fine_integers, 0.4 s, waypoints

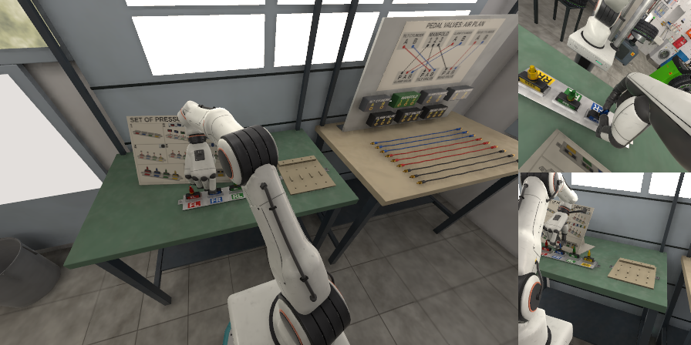R 556 163 915, 0 -1 -100, -100 9 0, 1, tips 24 50 154, 26 82 157, 9 64 89, -15 60 80, -31 59 72. Base. Camera 20 133 1492, 68 -21 -70, -30 -95 0
55623,16349,91478,21161,-23101,153,142,2374,4992,15418,2562,8157,15661,910,6372,8944,-1466,6043,7950,-3106,5936,7205,0,0,0

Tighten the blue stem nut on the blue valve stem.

55550,16422,91536,24341,-19864,80,710,2370,4638,15421,2464,8608,15658,911,6382,8948,-1500,6086,7891,-3037,5929,7213,4,9,3
